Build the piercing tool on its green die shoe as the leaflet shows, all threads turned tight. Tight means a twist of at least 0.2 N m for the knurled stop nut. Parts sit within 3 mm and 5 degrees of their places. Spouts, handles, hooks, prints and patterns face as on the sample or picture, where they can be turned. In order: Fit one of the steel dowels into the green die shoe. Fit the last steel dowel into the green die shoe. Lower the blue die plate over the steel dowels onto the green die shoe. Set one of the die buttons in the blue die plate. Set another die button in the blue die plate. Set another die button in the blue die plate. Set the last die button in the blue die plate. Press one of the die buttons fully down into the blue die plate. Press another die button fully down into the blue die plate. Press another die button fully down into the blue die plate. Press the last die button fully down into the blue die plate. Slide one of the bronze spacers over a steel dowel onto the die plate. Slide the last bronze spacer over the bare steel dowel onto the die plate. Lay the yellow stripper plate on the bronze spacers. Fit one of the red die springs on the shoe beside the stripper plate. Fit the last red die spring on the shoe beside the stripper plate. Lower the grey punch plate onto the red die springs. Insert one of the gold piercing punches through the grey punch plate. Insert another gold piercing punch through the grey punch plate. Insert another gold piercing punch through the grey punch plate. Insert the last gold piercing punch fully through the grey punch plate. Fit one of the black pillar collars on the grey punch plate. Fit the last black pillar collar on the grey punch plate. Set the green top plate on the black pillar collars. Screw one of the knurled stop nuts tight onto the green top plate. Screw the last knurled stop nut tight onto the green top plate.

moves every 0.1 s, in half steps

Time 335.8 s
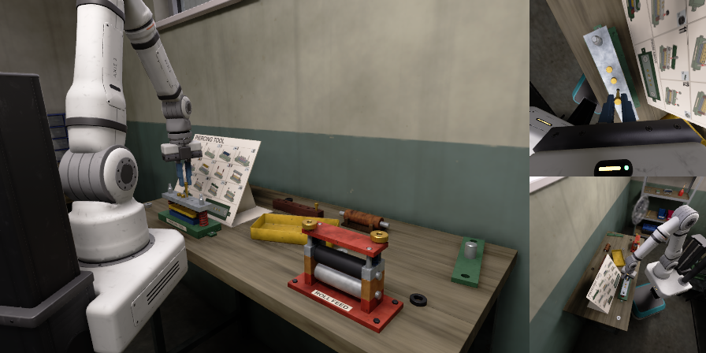C515 R437565494500600500588500548012e424436433

R500508500
R501512499
R500514500
R500514500
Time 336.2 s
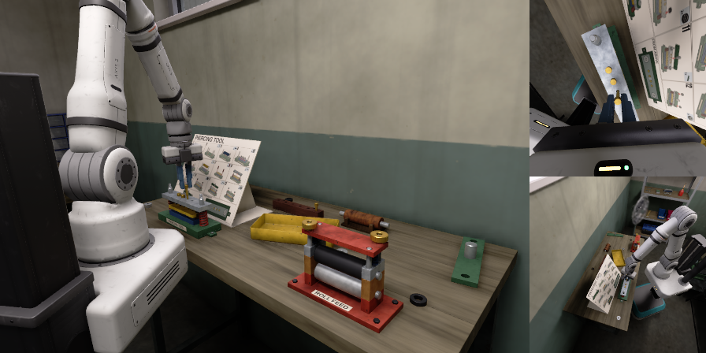C515 R437567494500600500588500548012e424437435

R500516500
R500520500
R500524500
R500528500
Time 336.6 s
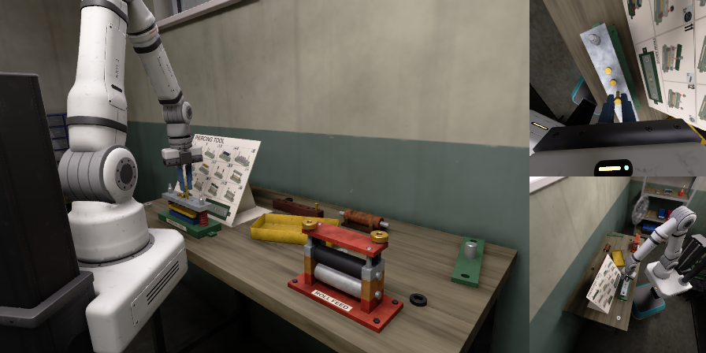C515 R437569494500600500588500548012e424437437

R500530500
R500530500
R499530499
R499532499
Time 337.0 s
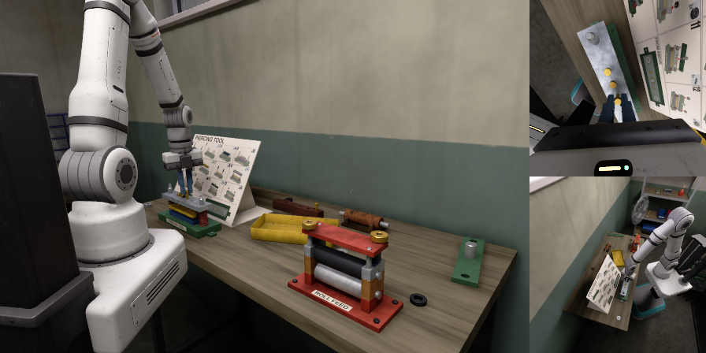C515 R437572494500600501588500548012e425438439

R500532500
R500530500
R500530500
R499530499
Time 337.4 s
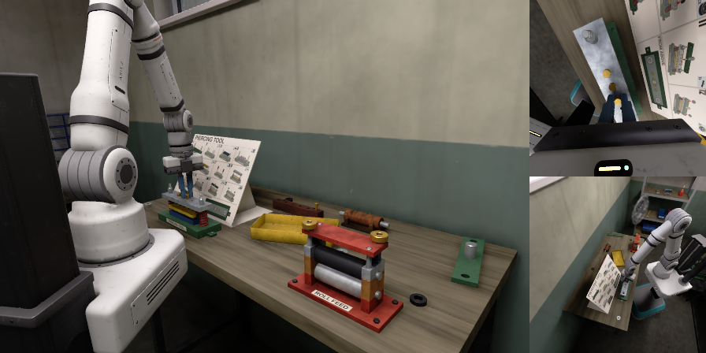C515 R437575494500600501588500548012e426439442

R499532499
R499530499
R500528500
R500532500
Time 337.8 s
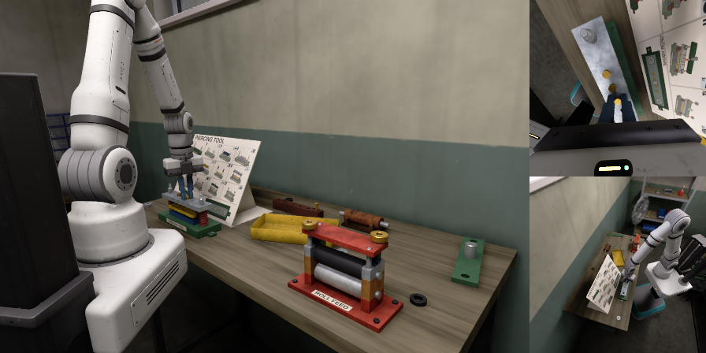C515 R437576494500600501588500548012e426440444

hold
R500530500
R500516500
R500502500
R500498500
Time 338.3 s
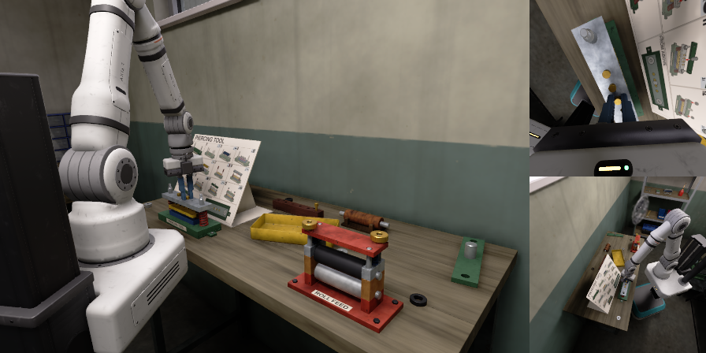C515 R437576494500600501588500548012e426440443

hold
hold
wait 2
R500498500500500500514
hold
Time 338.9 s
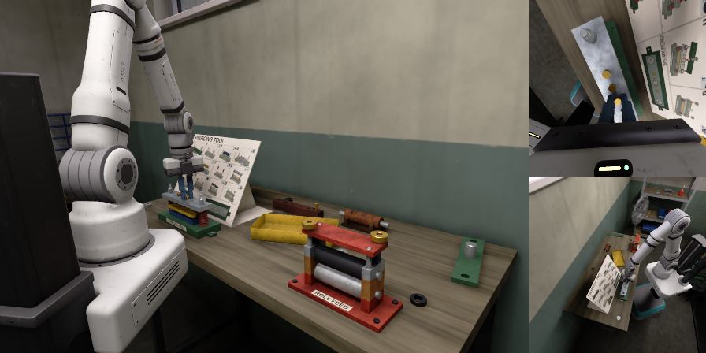C515 R437576494500600501588500548014e426440443

hold
hold
hold
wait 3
R500494500
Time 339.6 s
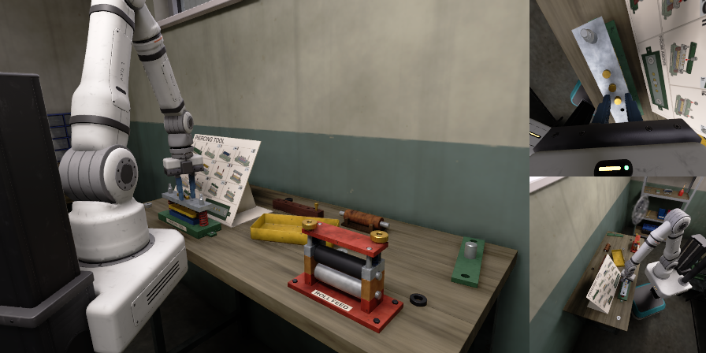C515 R437576494500600500588500548026e426440443

R500482500
R510474495
R527472492
R551466490
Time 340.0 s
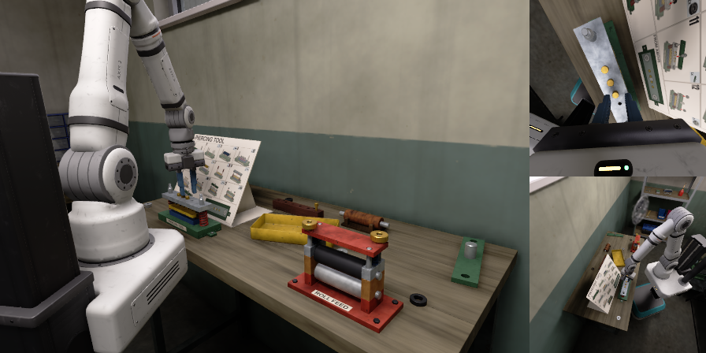C515 R439571493500600501588500548026e426438438

R572460485
R587458483
R596462482
R599470485
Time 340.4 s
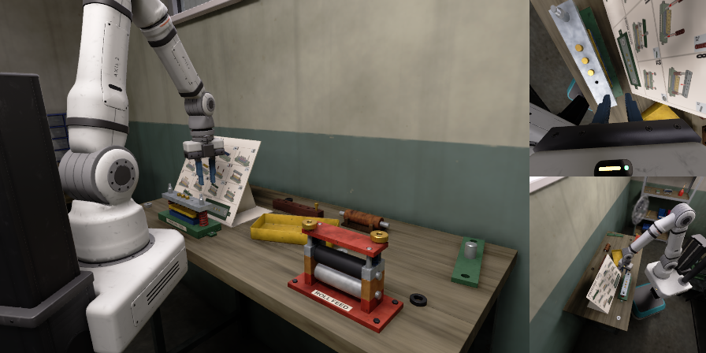C515 R457562490499600501588500548026e429436431

R601478485
R603488489
R604502493
R605516499
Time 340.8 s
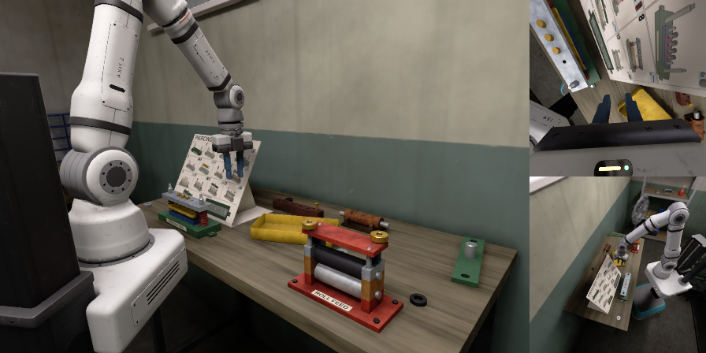C515 R479559487499600501588500548026e437438432

R605526502
R602534505
R598540506
R597544511
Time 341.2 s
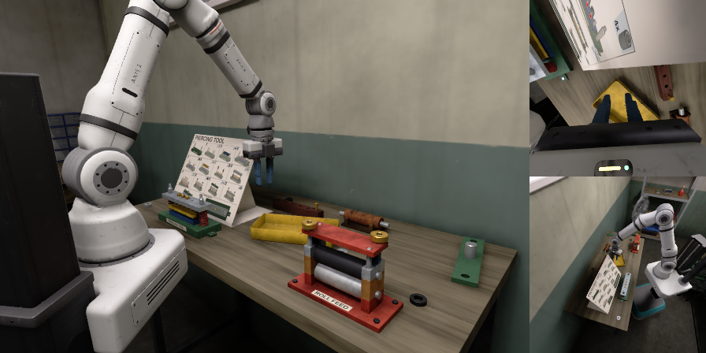C515 R500566488499600500588500548026e452445440

R597542514
R597538514
R600532513
R594524514
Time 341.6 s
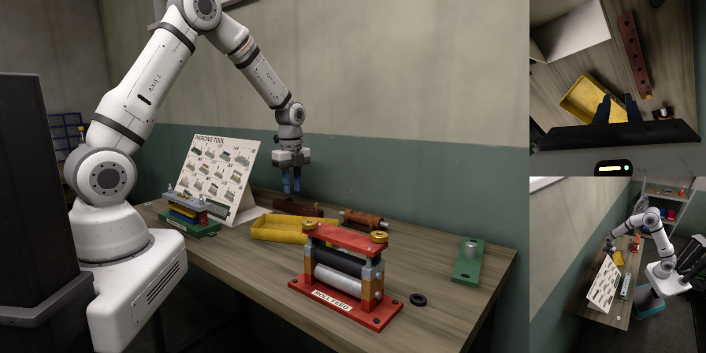C515 R521574491500600500588500548026e467455446

R585516514
R566510512
R547506508
R528502505
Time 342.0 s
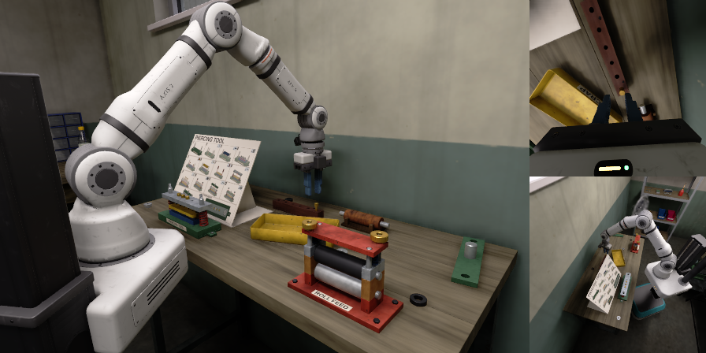C515 R536577493500600500588500548026e476463449

hold
hold
hold
hold
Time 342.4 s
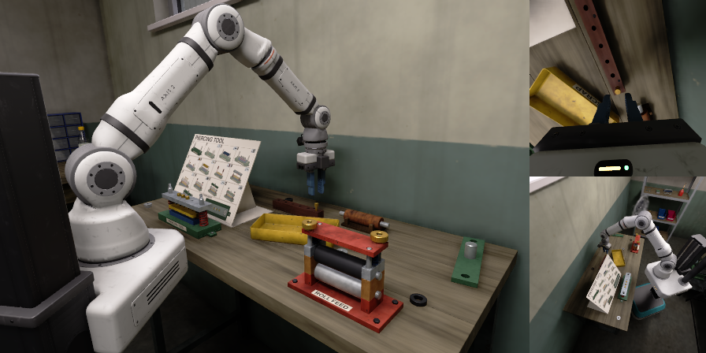C515 R538577493500600500588500548026e476463449

R499514501
R499530501
R500538500
R500536500
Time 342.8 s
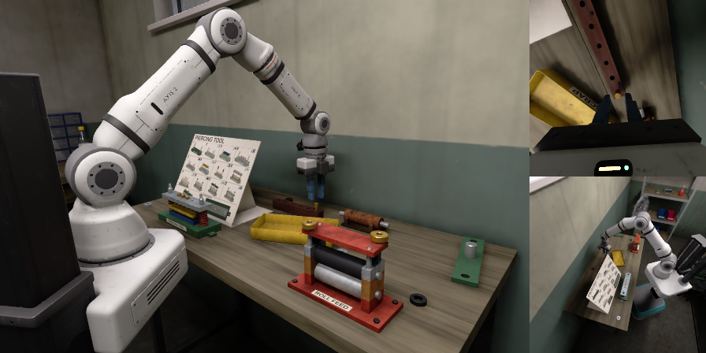C515 R538582494500600500588500548026e478466451

R499530499
R500522500
R500510500
hold
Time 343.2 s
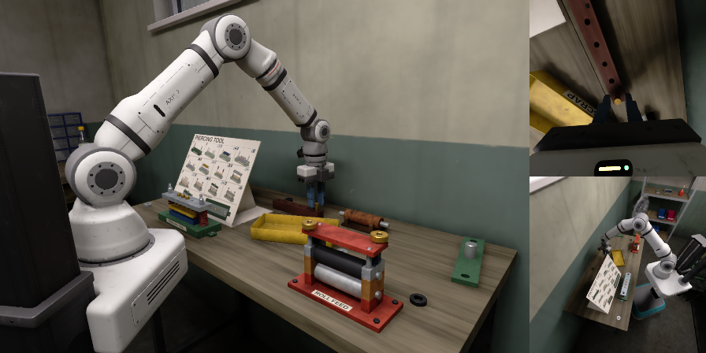C515 R538587494500600500588500548026e480468452

hold
R500500500500500500474
hold
hold
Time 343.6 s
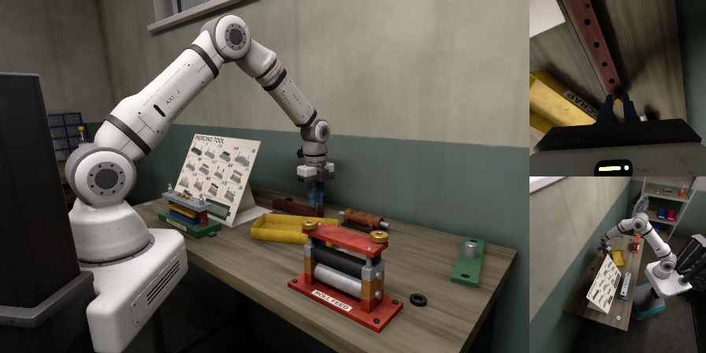C515 R538587494500600500588500548013e480468452

hold
hold
hold
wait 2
R499486499
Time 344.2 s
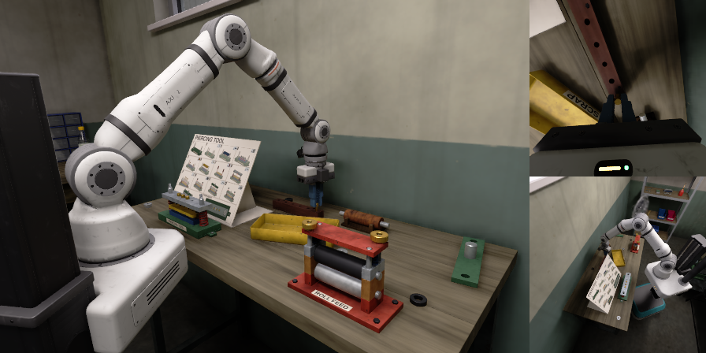C515 R538587494500600500588500548012e480468452

R499474499
R500468500
R499468501
R487468499
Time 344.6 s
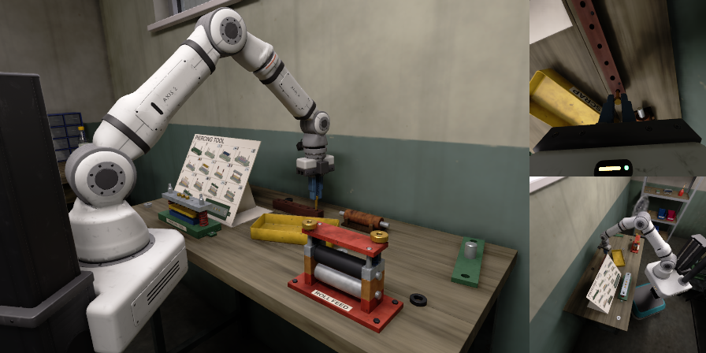C515 R537580494500600500588500548012e478465450

R472468495
R447458492
R428448493
R415442492
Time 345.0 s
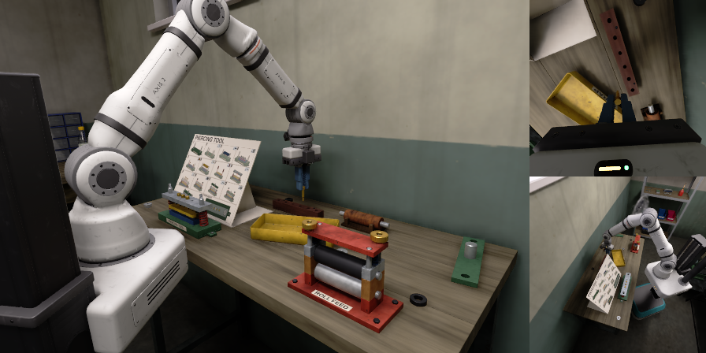C515 R525570492501600501588499548012e469456447

R409442489499500501500
R406446489
R405448491
R402454491
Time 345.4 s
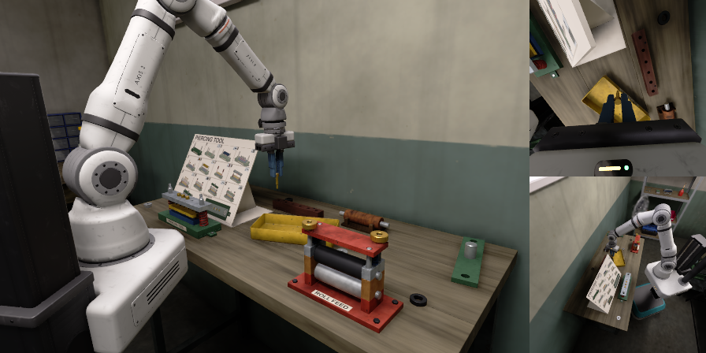C515 R505559490500600500588500548012e453445440

R399460491
R398470492
R394480494
R392494495
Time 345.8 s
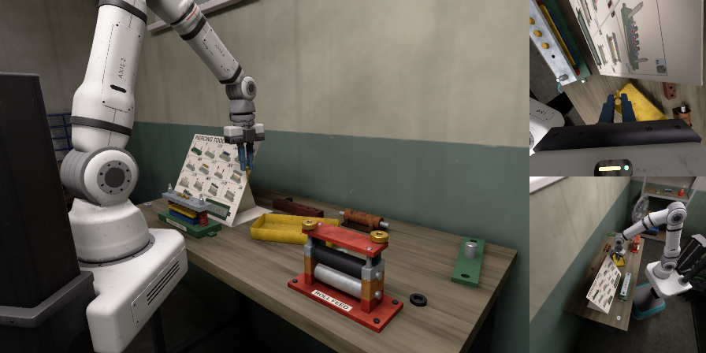C515 R482553488500600500588500548012e438438432

R392506498
R394516500
R395522501
R397526502
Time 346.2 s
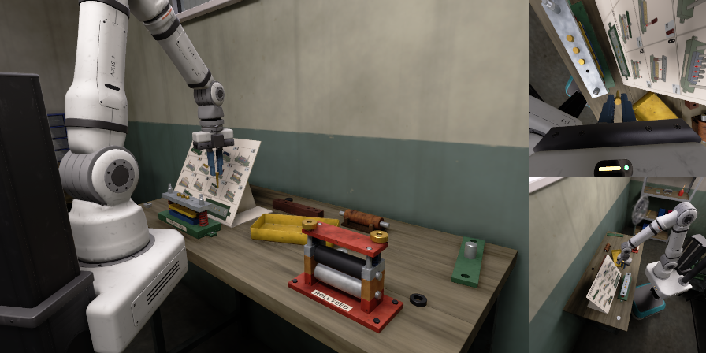C515 R459557488500600500588500548012e429436427

R401530504
R414528504
R432524505
R458520504
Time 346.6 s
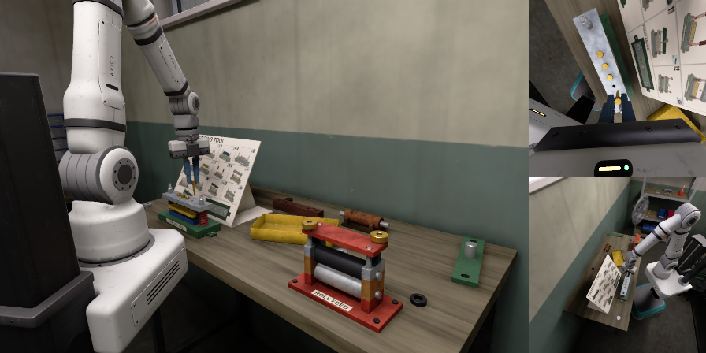C515 R443563489500600500588500548012e425435428

R479518502
R493510502
hold
hold
R500502500
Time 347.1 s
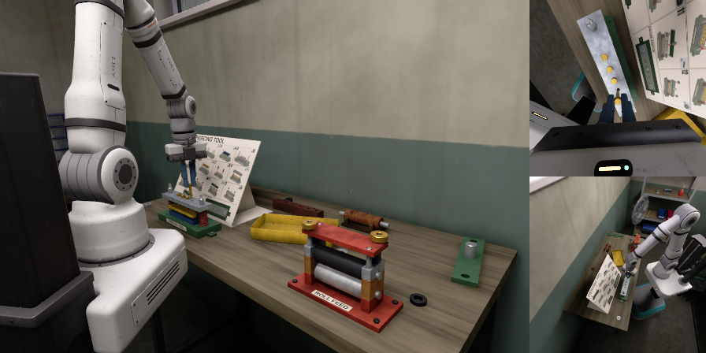C515 R441565489500600500588500548012e424436430

R501504501
R500508500
R500512500
R500514500
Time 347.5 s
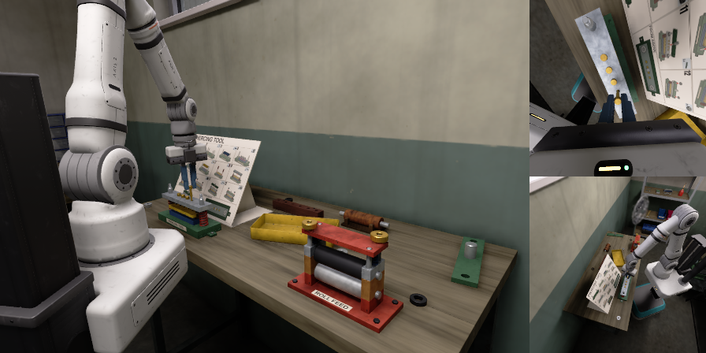C515 R441567489500600500588500548012e425436432

R500514500
R501518499
R500522500
R500526500
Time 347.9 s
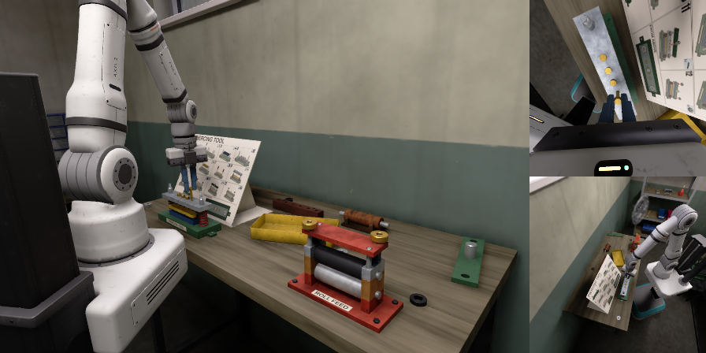C515 R441568489500600500588500548012e425437433

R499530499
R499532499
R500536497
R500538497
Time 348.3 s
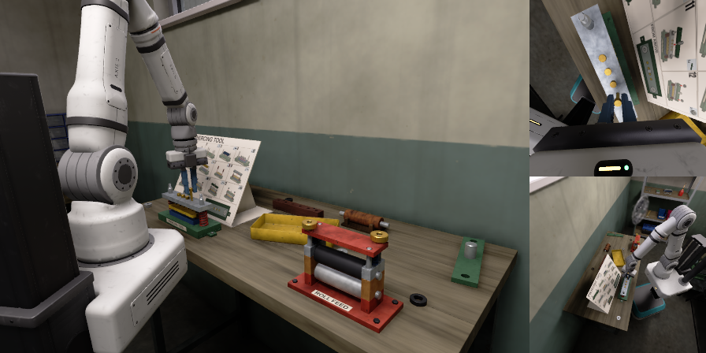C515 R441570489500600501588500548013e426437435

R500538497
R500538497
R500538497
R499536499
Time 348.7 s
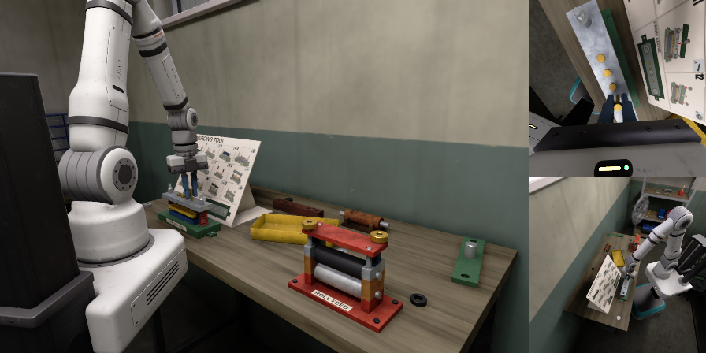C515 R441573489500600501588500548013e427438438

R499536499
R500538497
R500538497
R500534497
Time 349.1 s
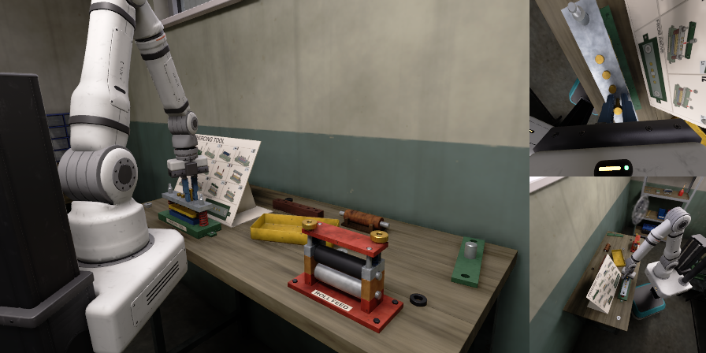C515 R441576489500600501588500548012e428439441

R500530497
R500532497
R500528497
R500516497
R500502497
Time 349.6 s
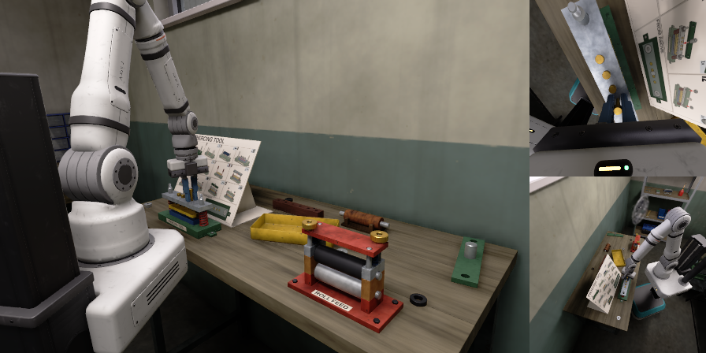C515 R441576489500600501588500548012e427439441

R500498497
hold
hold
R501498499500500500511
hold
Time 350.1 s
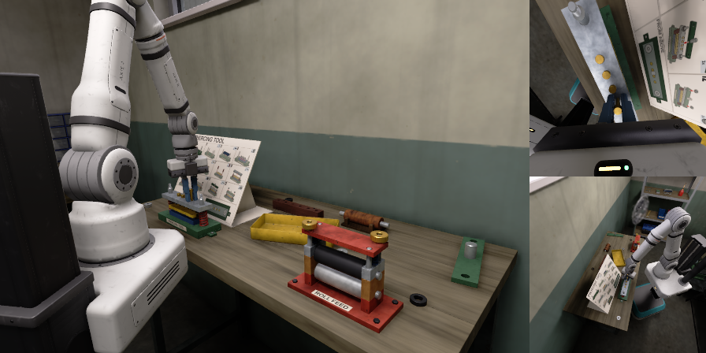C515 R441576489500600501588500548012e427439440

hold
hold
hold
hold
R500496500
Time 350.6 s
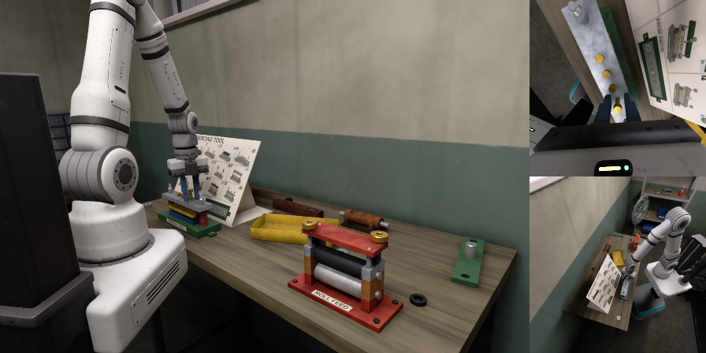C515 R441576489500600500588500548023e427439440

R500480500
R500462500
R500452500
R500454500
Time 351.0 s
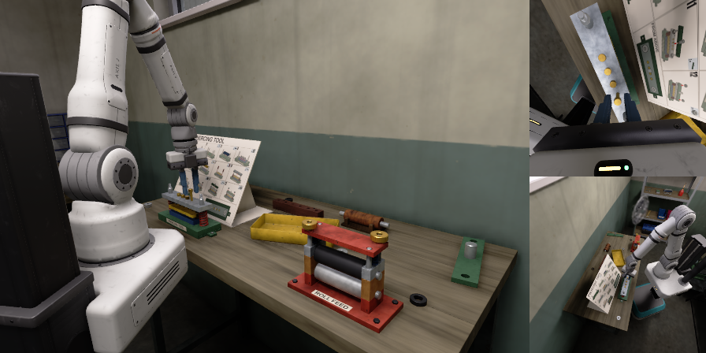C515 R441569489500600501588500548023e426437434

R500472500
hold
hold
hold
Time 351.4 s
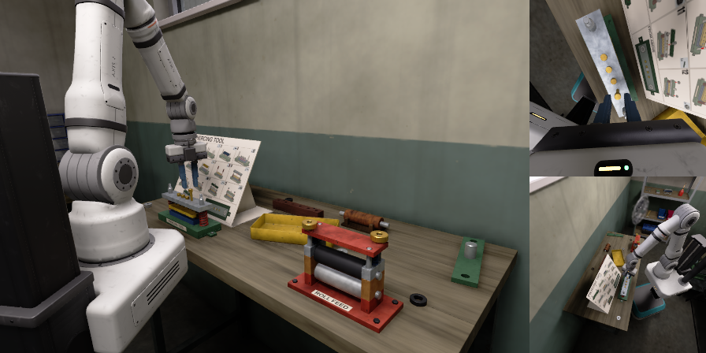C515 R441565489500600500588500548023e425436431

R500500500500500500477
hold
hold
hold
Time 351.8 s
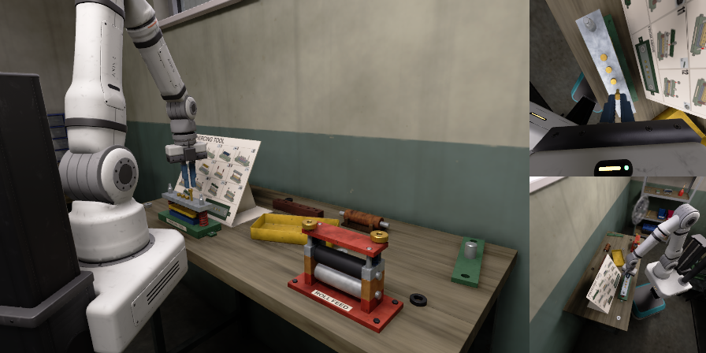C515 R441565489500600500588500548004e425436431

hold
hold
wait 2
R499502499
R499510499
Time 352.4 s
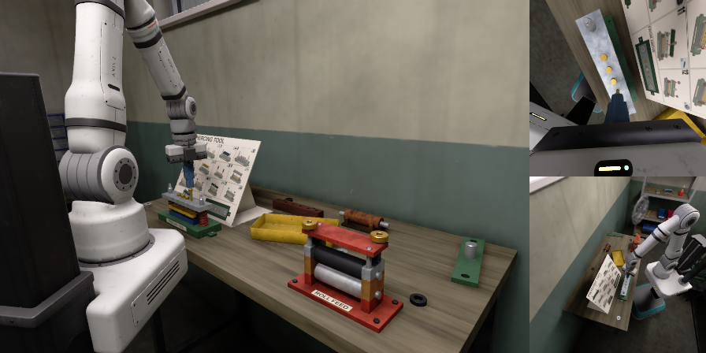C515 R441565489500600500588500548000e425436431

R500518500
R500520500
R500524500
R500532500
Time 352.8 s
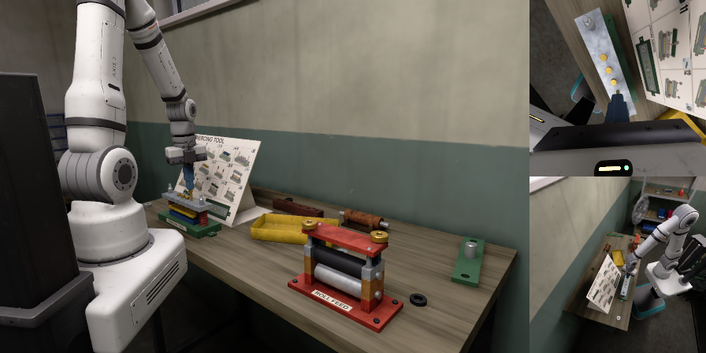C515 R441567489500600501588500548000e425436432

R500538500
R500542500
R499542501
R499542501
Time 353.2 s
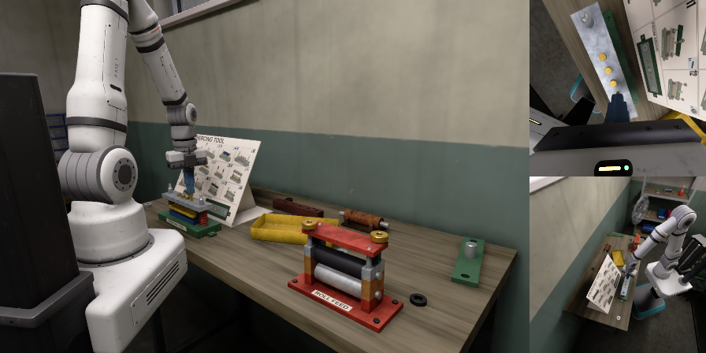C515 R441570489500600500588500548000e426437435

R499542501
R499542501
R500542503
R500538503
